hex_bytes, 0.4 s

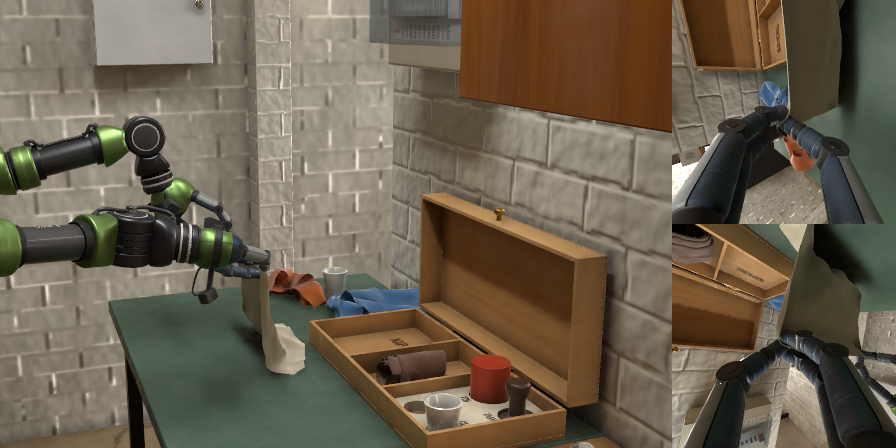R -124 390 1383, 55 43 72, -84 26 48, 0, tips 0 -4 145, 12 4 147, -12 2 148. L -208 391 1606, 82 57 6, -57 82 -4, 0, tips 0 2 145, 12 -4 146, -12 -3 148. Base. Camera 586, 0 23 97, 100 0 0

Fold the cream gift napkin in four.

99A97677680B86D667FFF800800800800800800800800800887A1A7A476B83D82DFFF800800800800800800800800800800800800
